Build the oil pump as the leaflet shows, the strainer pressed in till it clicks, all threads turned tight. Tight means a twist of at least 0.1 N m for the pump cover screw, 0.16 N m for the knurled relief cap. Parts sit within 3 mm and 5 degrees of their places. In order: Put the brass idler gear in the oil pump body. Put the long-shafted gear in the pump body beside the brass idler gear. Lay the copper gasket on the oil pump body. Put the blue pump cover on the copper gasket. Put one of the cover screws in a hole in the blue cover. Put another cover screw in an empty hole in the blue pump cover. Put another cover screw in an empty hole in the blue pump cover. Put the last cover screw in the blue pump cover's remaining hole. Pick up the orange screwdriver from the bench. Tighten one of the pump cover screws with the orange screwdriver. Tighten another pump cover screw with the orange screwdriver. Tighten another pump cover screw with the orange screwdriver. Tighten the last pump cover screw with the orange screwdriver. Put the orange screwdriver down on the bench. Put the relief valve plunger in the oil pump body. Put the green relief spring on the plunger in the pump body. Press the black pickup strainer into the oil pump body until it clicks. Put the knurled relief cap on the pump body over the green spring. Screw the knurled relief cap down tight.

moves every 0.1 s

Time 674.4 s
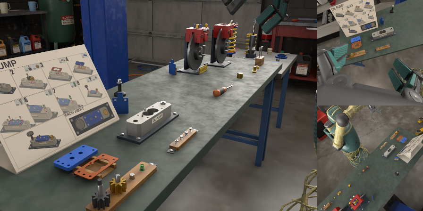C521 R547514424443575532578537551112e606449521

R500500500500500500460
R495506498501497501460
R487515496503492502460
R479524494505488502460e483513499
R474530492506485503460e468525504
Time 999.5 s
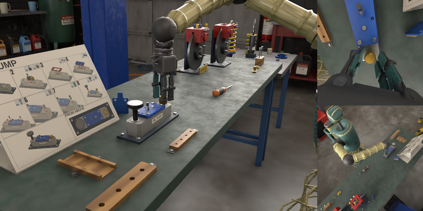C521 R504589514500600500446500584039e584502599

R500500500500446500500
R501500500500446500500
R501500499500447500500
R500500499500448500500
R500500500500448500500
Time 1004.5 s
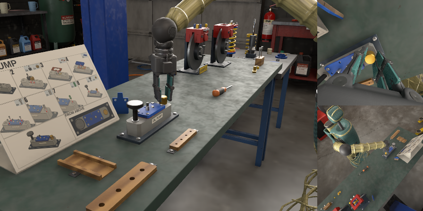C521 R504590514500600500598500519027e588479582

R500497501500555500500
R500497501500549500512
R499497501501530500500
hold
hold
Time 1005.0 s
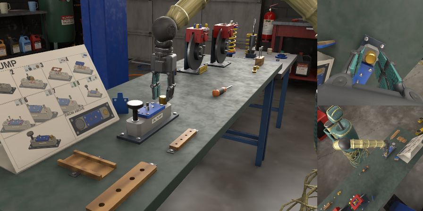C521 R504590514499600500593501463039e590471572

R500500500500495500500
R501500500500475500500
R501500500500455500500
R500501500500447500500
R500501499501446500500
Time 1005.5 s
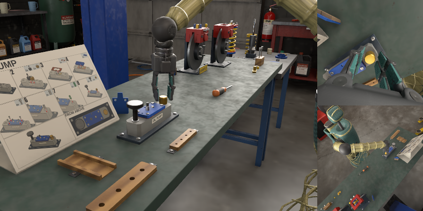C521 R504589515499600500599501517039e589478581

R500500499501445500500
R501500499500445500500
R500501500500446500500
R500501500500446500500
R500500499500445500500
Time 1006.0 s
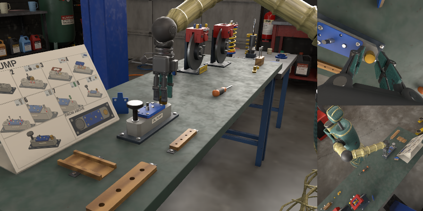C521 R504589514499600500528500596039e586491592

R501500499501445500500
R501500500501446500500
R500500500500446500500
R500501500500446500500
R500501500500446500500
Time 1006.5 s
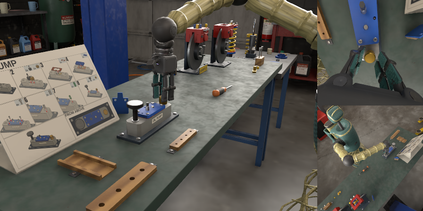C521 R504589515499600500433500575039e584502599

R500500499500445500500
R500500499500445500500
R500500499501447500500
R500500500501448500500
R501500500500448500500
